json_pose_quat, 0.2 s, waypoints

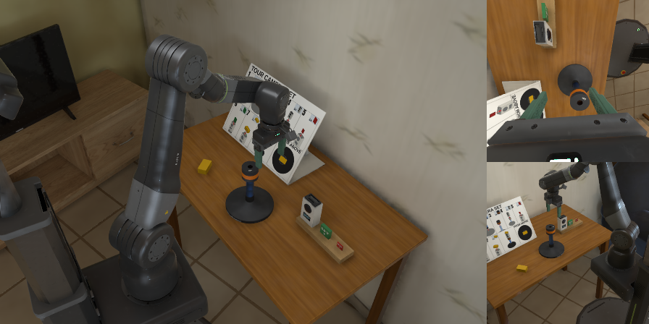R 517 146 248, 0 0 -100, -98 -20 0, 83. Base. Camera -45 -709 1165, 35 65 -68, 88 -48 0
{"arm": {"position": [0.517, 0.146, 0.248], "rotation": [0.002, -0.775, 0.632, 0.001], "gripper": 0.083}, "base": [0.000, 0.000, 0.000]}

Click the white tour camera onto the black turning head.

{"arm": {"position": [0.578, 0.067, 0.216], "rotation": [-0.002, -0.965, 0.264, 0.000]}, "base": [0.001, 0.000, 0.000]}
